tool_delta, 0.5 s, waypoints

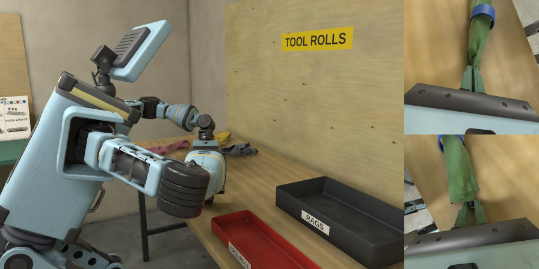R 7 485 1032, 1 81 58, 100 -1 0, 14. L 3 472 1313, -5 82 -58, -100 0 8, 3. Base. Camera 501, -1 24 97, 100 2 0

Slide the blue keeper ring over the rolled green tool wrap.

R500500500500500500493 L500500500500500500501 B500500500
